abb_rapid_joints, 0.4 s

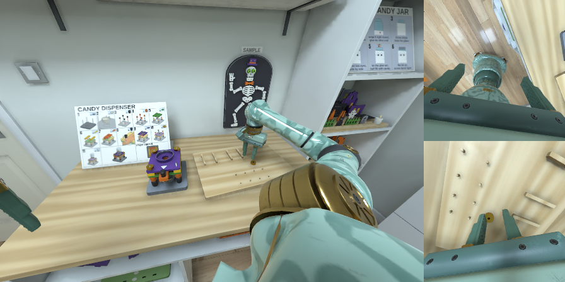R joints 136 118 -110 105 126 -133 -46, 261 -615 81, 1 1 -100, 99 -13 0, 32. L joints 140 15 -100 98 161 -105 111, 412 18 285, 0 0 -100, 0 -100 0, 110. Torso joints 262. Base. Head -60 32. Camera 143 -78 479, 43 -73 -53, -86 -51 0
T_ROB_R: MoveAbsJ [136.4,118.5,-110.2,105.0,126.3,-132.7,-46.0], vmax, fine, tool0;
T_ROB_R: g_MoveTo 31.9;
T_ROB_L: MoveAbsJ [140.2,15.2,-100.1,97.9,160.7,-104.9,111.2], vmax, fine, tool0;
T_ROB_L: g_MoveTo 110.0;
Set_torso [262.2];
Set_base [0.0,0.0,0.0];
Set_head [-59.5,31.8];

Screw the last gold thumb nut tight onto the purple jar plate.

T_ROB_R: MoveAbsJ [138.5,121.1,-109.8,101.4,124.6,-135.0,-59.3], vmax, fine, tool0;
Set_base [0.1,0.1,0.0];
